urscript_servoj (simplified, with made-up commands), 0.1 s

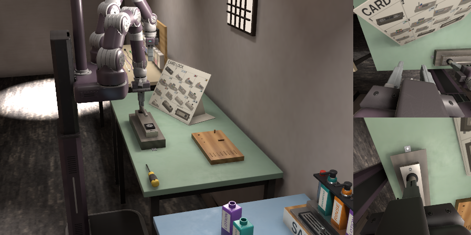R joints -59 30 43 92 0 14 -31, 242 108 129, 1 1 -100, 100 0 1, 2. L joints 30 21 1 123 0 35 -43, 347 354 313, 0 0 -100, -22 -97 1, 46. Torso joints 854. Base. Camera -131 -2069 938, 23 90 -38, 97 -25 0
right: servoj([-1.0234, 0.5320, 0.7469, 1.6100, -0.0057, 0.2397, -0.5427])
right: rq_move(249)
left: servoj([0.5182, 0.3620, 0.0205, 2.1520, 0.0012, 0.6114, -0.7461])
left: rq_move(131)
set_torso([0.854])
set_base([0.000, 0.000, 0.0000])

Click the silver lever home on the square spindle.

right: servoj([-1.0252, 0.5434, 0.7496, 1.6022, -0.0067, 0.2326, -0.5395])
right: rq_move(239)
left: servoj([0.5188, 0.3629, 0.0204, 2.1510, 0.0015, 0.6119, -0.7470])
